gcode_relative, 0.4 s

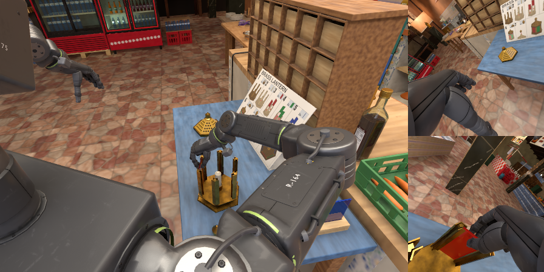R 503 -13 144, -2 8 -100, -16 98 8, 1, tips 13 33 105, 21 46 105, 5 46 105, -9 36 47, -18 35 43. L 478 338 386, 0 0 -100, -100 0 0, 81, tips 13 10 103, 18 -89 104, 3 -90 105, -11 -90 102, -24 -88 86. Base. Camera 0 -252 683, 73 32 -60, 36 -93 -6

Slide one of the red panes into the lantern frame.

T1 G91 G1 X0.0 Y0.0 Z0.0 A0.0 B0.0 C0.0 S12.8
T1 M100 (thumb) -0.5 -9.2 0.8
T1 M100 (index) 0.2 8.1 0.7
T1 M100 (middle) 0.1 7.4 0.7
T1 M100 (ring) 0.4 -0.6 1.3
T1 M100 (little) -0.4 0.0 1.1
